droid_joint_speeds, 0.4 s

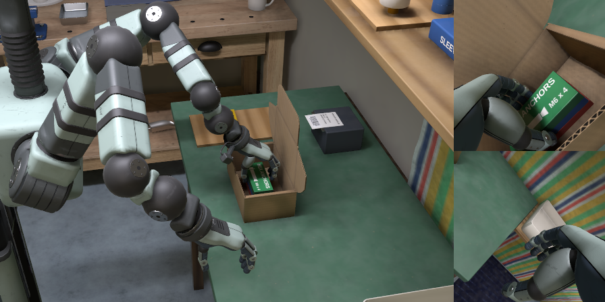R joints 149 -5 -76 124 -68 -11 -29, 381 -412 1059, 0 0 -100, 100 0 0, 55, tips 13 5 105, 17 73 106, 3 73 105, -10 74 102. L joints 117 1 53 94 53 13 1, 549 1 901, 0 0 -100, -100 2 0, 55, tips 13 -6 105, 17 -73 105, 3 -74 105, -11 -74 102. Torso joints 704. Base. Camera 244 -1127 1835, 16 79 -59, 98 -19 0

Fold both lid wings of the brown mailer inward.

[0.01, -0.02, 0.07, 0.02, -0.06, 0.06, -0.15, 0.31, 0.000, 0.000, 0.000, 0.000, 0.000, 0.000, 0.000, 0.000, 0.000, 0.000, 0.000, 0.000, 0.13, 0.03, 0.06, 0.04, 0.05, -0.11, 0.00, 0.31, 0.000, 0.000, 0.000, 0.000, 0.000, 0.000, 0.000, 0.000, 0.000, 0.000, 0.000, 0.000, 0.000, 0.000, 0.000, 0.000]
